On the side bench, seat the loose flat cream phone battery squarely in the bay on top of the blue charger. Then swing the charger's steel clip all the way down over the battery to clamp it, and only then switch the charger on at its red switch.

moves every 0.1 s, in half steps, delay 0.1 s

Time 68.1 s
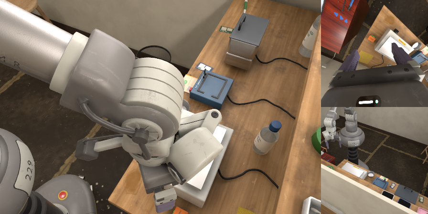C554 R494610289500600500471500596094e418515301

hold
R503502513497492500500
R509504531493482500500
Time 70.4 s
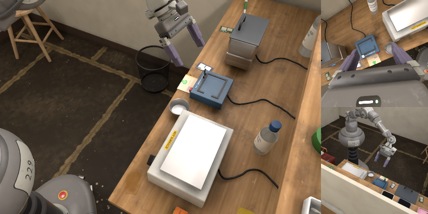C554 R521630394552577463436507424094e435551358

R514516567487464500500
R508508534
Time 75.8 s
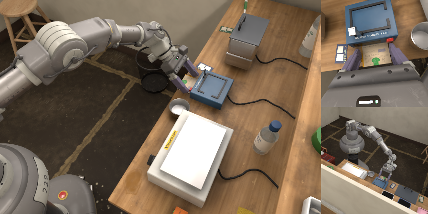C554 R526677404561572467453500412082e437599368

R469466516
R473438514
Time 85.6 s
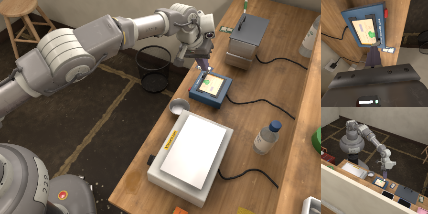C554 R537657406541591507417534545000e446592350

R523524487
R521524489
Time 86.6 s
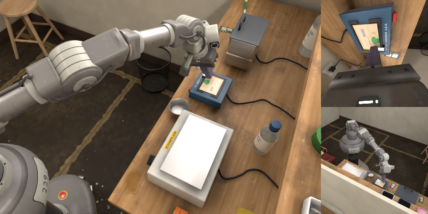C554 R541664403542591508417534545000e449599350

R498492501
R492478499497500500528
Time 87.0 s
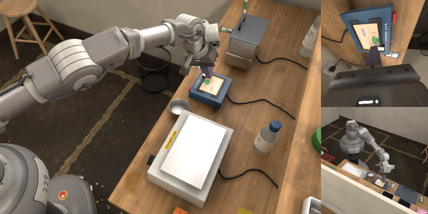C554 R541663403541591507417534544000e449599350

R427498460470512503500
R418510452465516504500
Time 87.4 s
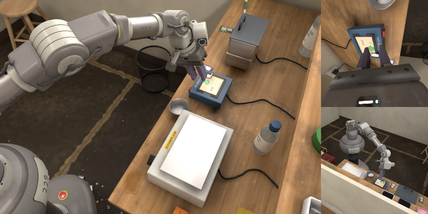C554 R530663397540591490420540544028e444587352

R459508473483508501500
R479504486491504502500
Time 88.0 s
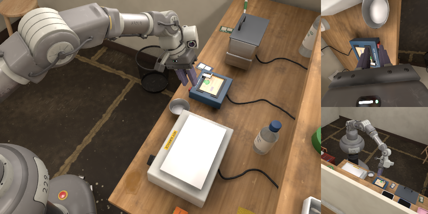C554 R523664393539590479421544543028e440582354

R505528496
R505536496
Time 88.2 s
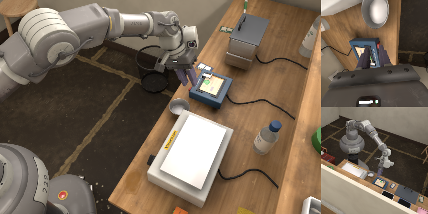C554 R523665393539590479421544543028e440582354

R503534498
R502530499
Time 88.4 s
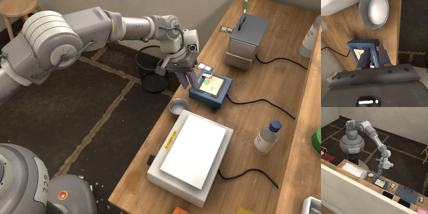C554 R524668393539590479421544543028e440584354

R500528500500500500485
R503518498
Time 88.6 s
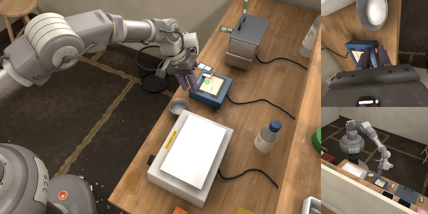C554 R524671393539590479421544543028e441586355

R505512496
R506514495
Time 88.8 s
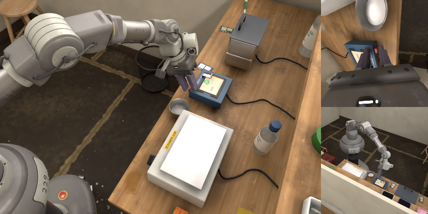C554 R524671393539589479421545543028e441586355

R506516495
R500524500
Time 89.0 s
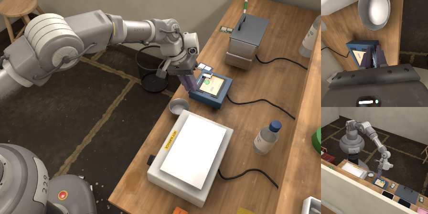C554 R525670392540589479421545543015e441586355

hold
hold
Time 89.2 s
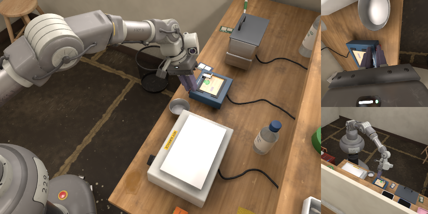C554 R525670392540589479422545543015e441586355

R500522500
R500520500
R500516500501500504519
R498508501e507504490
R498500501
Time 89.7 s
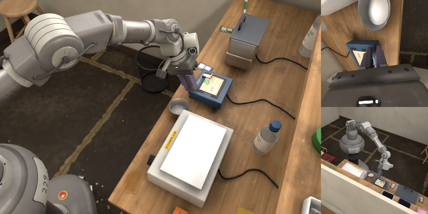C554 R525670392540589479422545542015e441586355

hold
R498500501
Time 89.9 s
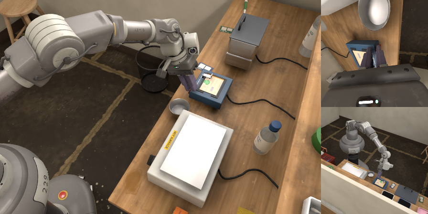C554 R525670392539589478421545543014e442586354

hold
hold
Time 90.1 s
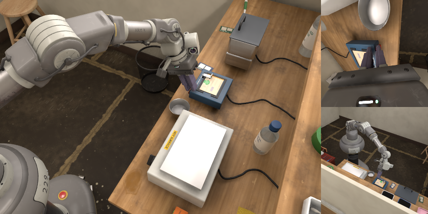C554 R525670392539590479421544543013e442586354

hold
hold
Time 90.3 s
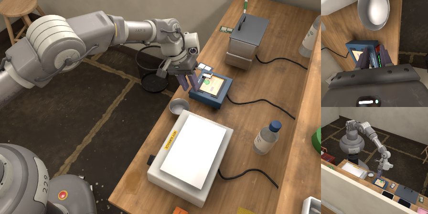C554 R525670392539590479421544543034e442586354

hold
hold
R496478501
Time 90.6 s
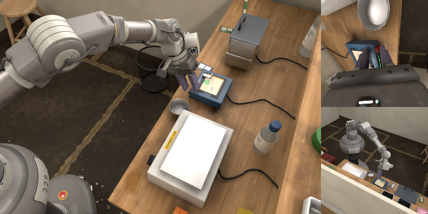C554 R525670392538590479421544543034e442586354

R488458504500500500540
R471436515500500500540
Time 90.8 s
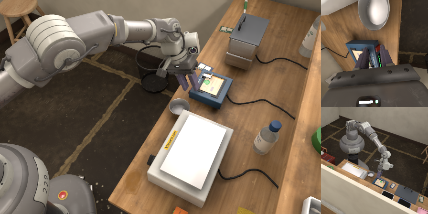C554 R524669393538590479421544543034e442586354

R451428525500500500540
R432424537500500500540
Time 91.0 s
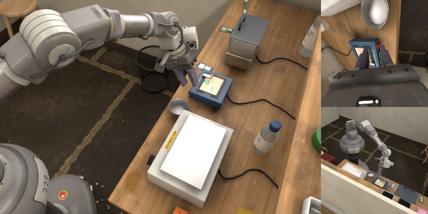C554 R522663394538590479421544543034e440583353

R420424541500500500540
R428434538500500500532
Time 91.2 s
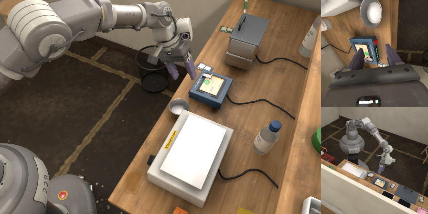C554 R516657397539590479421544543073e437578354

R443450531
R466470518
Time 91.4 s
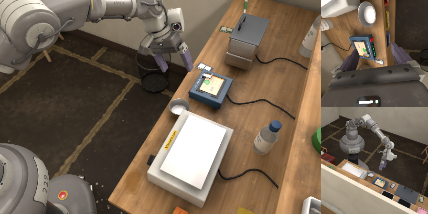C554 R510651400539590479421544543094e433572355

hold
hold
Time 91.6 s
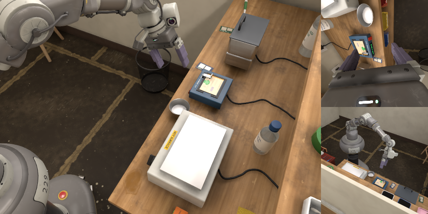C554 R507649402539590479421544543094e430570355

hold
hold
hold
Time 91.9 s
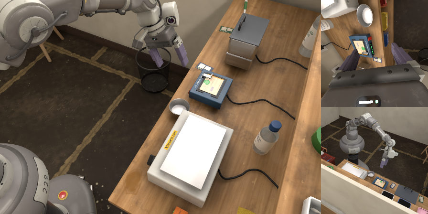C554 R507649402539590479421544543094e430569355

hold
hold
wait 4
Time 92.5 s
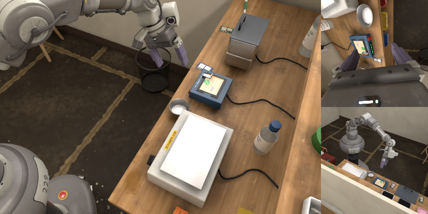C554 R507649402539590479421544543094e430570355

hold
hold
hold
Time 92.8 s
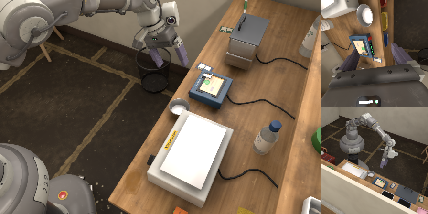C554 R507649402539590479421544543094e430570355

hold
hold
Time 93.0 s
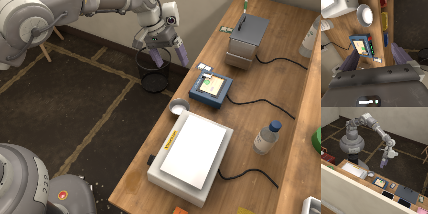C554 R507649402539590479421544543094e430570355

done
